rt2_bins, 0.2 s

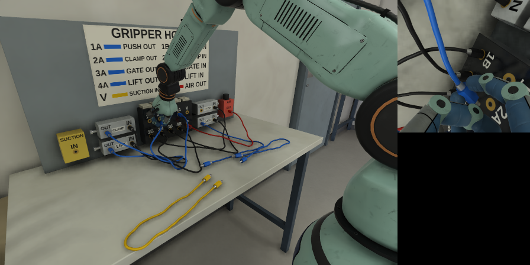R 693 -8 120, 48 -6 -88, 87 -11 48, 19, tips 0 28 100, 12 5 145, -12 -2 141. Base. Camera -42 385 413, 72 -58 -37, -63 -78 -1

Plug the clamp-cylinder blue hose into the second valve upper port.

0 128 125 128 129 130 142 247 128 128 128 128 128 128 128 128 128 128 128 128
